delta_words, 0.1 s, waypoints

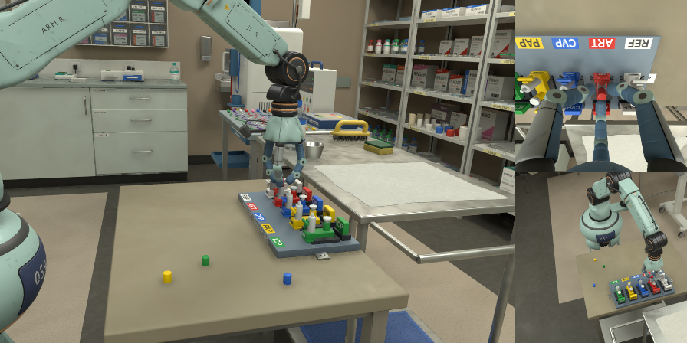R 66 292 949, 1 100 0, 25 0 97, 21, tips 0 -19 147, 16 9 147, -16 9 146. Base. Camera 374, 1 28 96, 100 -4 0

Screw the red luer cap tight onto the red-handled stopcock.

R right 0 ccw 16 close 1t500500500i500500500m500500501 B499500500
